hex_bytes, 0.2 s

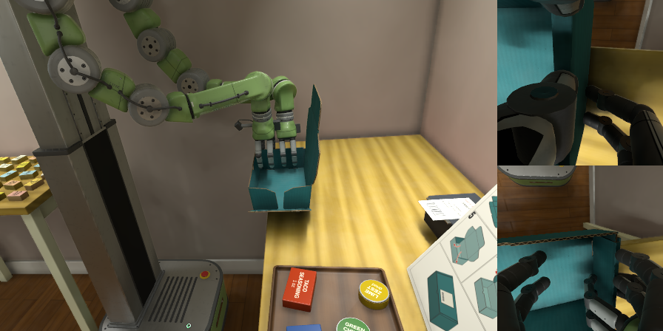R 16 440 948, 3 97 23, 13 -23 96, 82, tips 18 -48 147, 18 50 146, -18 50 146, -18 -48 147. L 93 495 989, 2 98 -21, 8 21 97, 7, tips 19 12 143, 18 -11 143, -18 -11 144, -18 11 143. Base. Camera 521, -5 44 89, 99 10 0

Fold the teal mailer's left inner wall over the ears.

8277AE8798008008007138008008008008008008008008008008008008057FA7FC800800800F57800800800800800800800800800800800800800800800
